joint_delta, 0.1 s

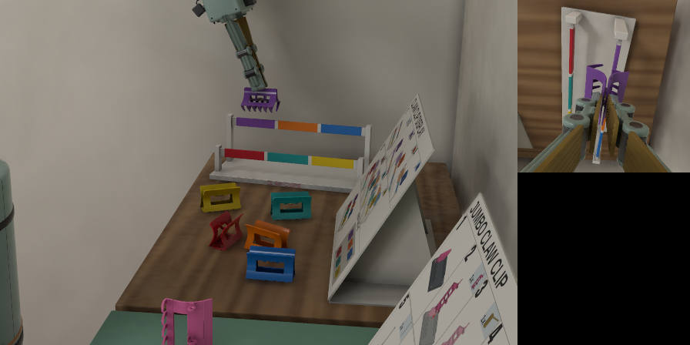R joints 19 48 83 -29 49 99, 861 -411 1001, -6 -37 -93, 99 -15 0, 8. Torso joints 160. Camera -1140 -655 1386, 95 11 -29, 12 -99 1

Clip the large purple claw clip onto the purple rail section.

R493510484512506503498
